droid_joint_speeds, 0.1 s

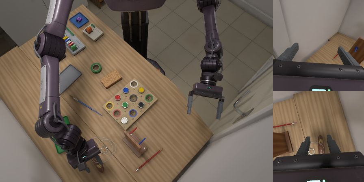R joints 59 23 -41 42 -59 -29 -131, 727 -222 168, 41 22 -88, 47 -88 0, 46. L joints -16 25 1 112 -15 -16 -150, 565 241 225, 93 -25 -28, -24 -97 6, 110. Torso joints 890. Base. Camera 781 -39 1035, -39 1 -92, 8 100 -2

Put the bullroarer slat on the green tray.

[0.02, 0.00, -0.04, -0.02, 0.01, 0.03, 0.01, 0.58, 0.01, 0.00, 0.00, 0.00, -0.01, -0.01, 0.01, 0.00, -0.091, 0.000, 0.000, 0.00]
